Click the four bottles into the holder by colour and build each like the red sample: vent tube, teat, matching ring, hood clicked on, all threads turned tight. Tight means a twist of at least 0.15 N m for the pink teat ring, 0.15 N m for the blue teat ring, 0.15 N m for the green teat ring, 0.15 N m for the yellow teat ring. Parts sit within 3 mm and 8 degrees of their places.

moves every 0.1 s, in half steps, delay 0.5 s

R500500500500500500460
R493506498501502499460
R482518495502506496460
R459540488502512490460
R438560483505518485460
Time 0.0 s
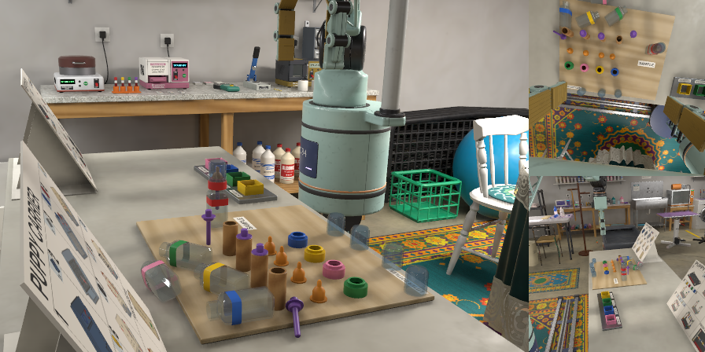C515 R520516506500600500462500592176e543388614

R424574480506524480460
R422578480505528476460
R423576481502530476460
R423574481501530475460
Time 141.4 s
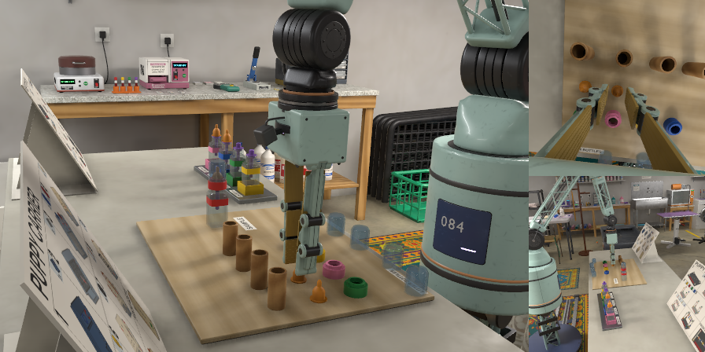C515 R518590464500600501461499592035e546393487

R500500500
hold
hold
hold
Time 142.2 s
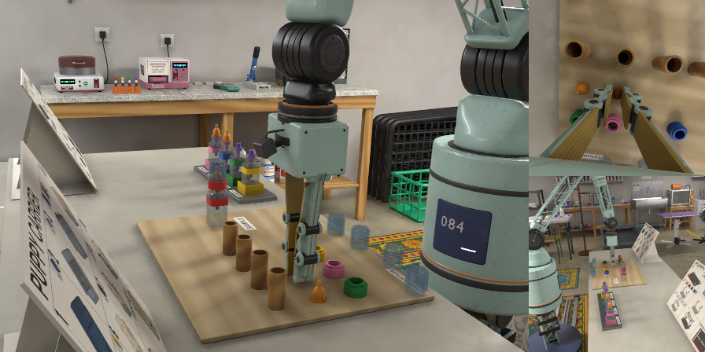C515 R518592464500600501461499592016e545395486

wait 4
R498486504
R497470512
R491454541
R481452569
R473454590
R474462596
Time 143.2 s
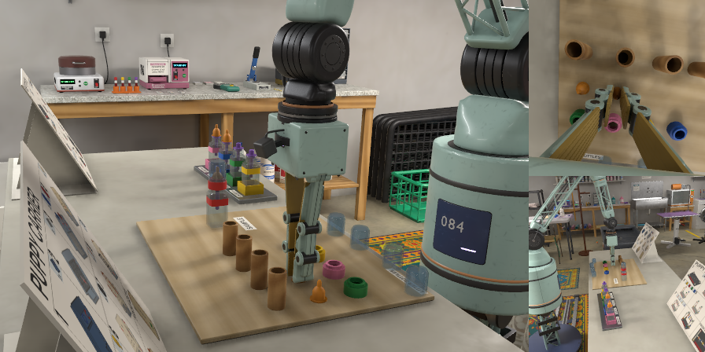C515 R518591465500600501461499592015e545394487

R474470600
R474472602502498500500
R472476604
R472478604
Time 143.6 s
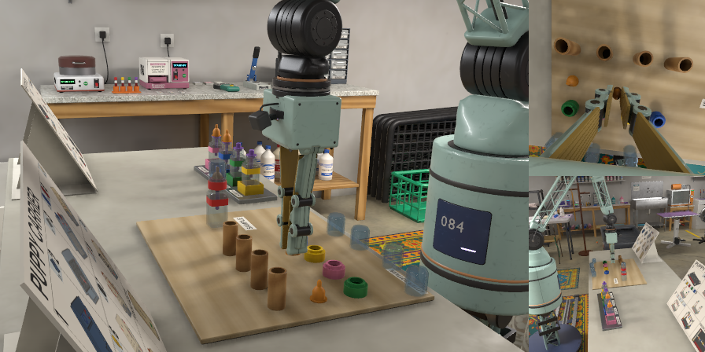C515 R514581478500600500461500592015e548386501

R472480602
R472480604506498500500
R472482606
R472484606
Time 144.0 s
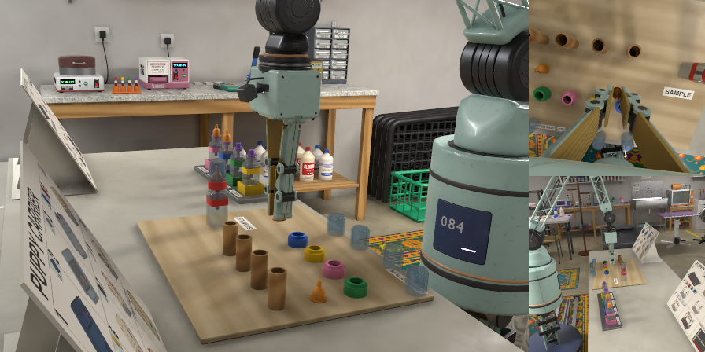C515 R508575499500600498460502592015e547380518

R472484604
R472484604504498500500
R472486604
R472486606
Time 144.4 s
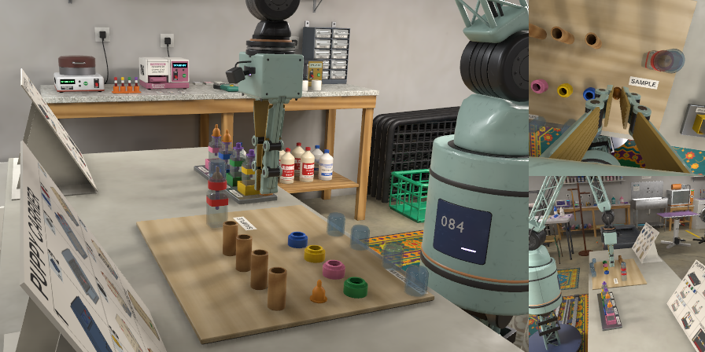C515 R502571521500600498459502591015e546377534

R472486606
R472488606
R472488606506498500500
R472488606
